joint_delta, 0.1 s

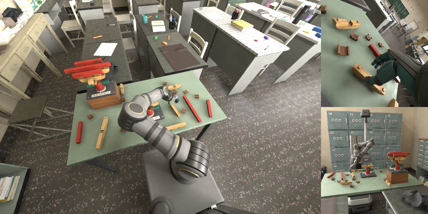R joints -50 70 -64 105 40 34 58, 487 -109 66, 0 0 -100, 18 -98 0, 36, tips 13 15 104, 18 64 105, 4 63 105. Torso joints 584. Base. Head -17 55. Camera 9 138 765, 55 -17 -82, -30 -96 0

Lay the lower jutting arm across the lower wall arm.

R499503500499501501504501t500500500i500500500m500501500 B500500500
